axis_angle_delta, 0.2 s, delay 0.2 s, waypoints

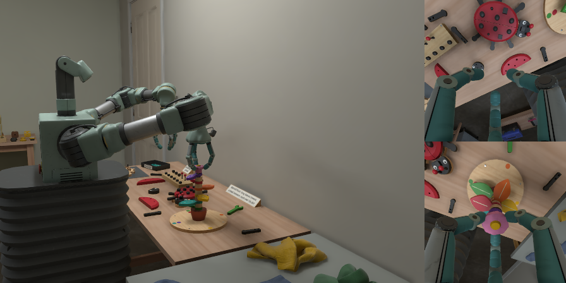R 470 -140 223, 0 0 -100, -5 -100 0, 35, tips 0 -25 145, 22 13 145, -21 13 146. L 453 184 246, -1 0 -100, 2 -100 0, 43, tips 0 29 146, 25 -15 146, -25 -14 146. Base. Camera -66 -1413 549, 42 89 -17, 91 -42 1

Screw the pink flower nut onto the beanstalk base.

right position: 0.0 -0.1 -0.1; rotation: 0.00 0.00 -1.00 62.4; gripper: 2.1; thumb: 0.0 1.9 -0.9; index: -2.4 -1.4 -1.4; middle: 2.6 -1.3 -1.4
left position: 0.0 0.0 0.0; rotation: 0.03 -0.13 0.99 0.5; gripper: 4.2; thumb: 0.0 -0.1 0.0; index: 0.0 0.0 0.0; middle: 0.0 0.0 0.0
base: 0.0 0.0 0.0
